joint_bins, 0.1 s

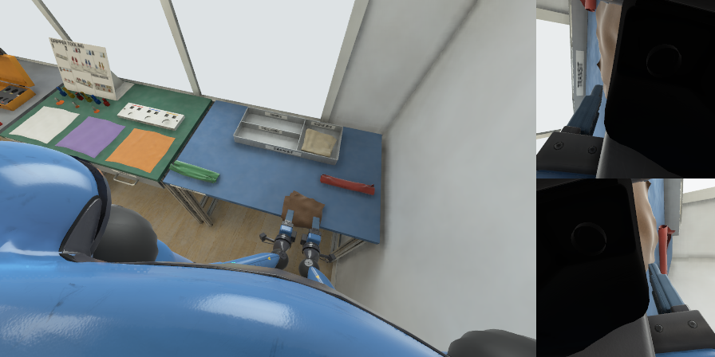R joints -40 -16 76 -88 -35 17, 427 -95 6, 90 0 -43, 43 0 90, 63. L joints -53 -8 70 -81 -47 17, 427 21 6, 90 0 -43, -43 -1 -90, 63. Torso joints 808. Base. Camera 95 20 897, 49 15 -86, 29 -96 0

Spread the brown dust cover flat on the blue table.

128 128 128 128 128 128 170 128 128 128 128 128 128 171 128 128 128 128
